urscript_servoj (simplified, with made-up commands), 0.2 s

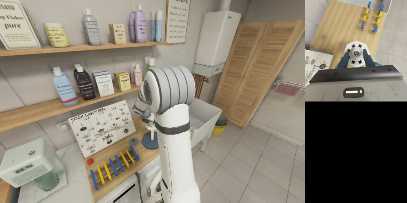R joints 3 15 120 -48 34 89, 560 -116 1124, 31 -43 -85, -80 -59 1, 44. Torso joints 604. Base. Camera 8 114 1658, 78 -34 -53, -40 -92 0
servoj([0.0475, 0.2684, 2.0886, -0.8450, 0.5848, 1.5584])
rq_move(153)
set_torso([0.604])
set_base([0.000, 0.000, 0.0000])

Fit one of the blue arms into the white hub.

servoj([0.0229, 0.2006, 2.1086, -0.7511, 0.6004, 1.4356])
set_base([0.000, 0.000, 0.0005])
